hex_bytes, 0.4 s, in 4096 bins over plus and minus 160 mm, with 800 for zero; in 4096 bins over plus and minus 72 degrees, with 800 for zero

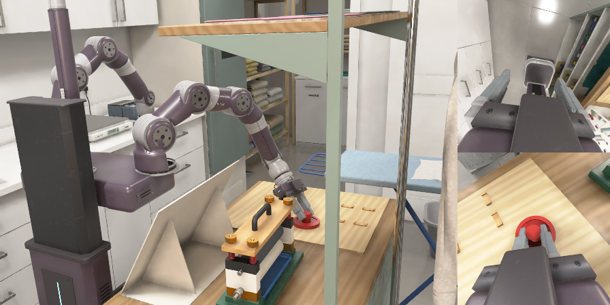R 229 652 1421, 43 71 -55, -79 0 -62, 29. L -344 516 1788, 0 100 0, 89 0 -46, 94. Base. Camera 693, -1 28 96, 100 5 0

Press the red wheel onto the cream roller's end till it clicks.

A7F8F17A078874B82CCD27FF7FB800800800800000800800800
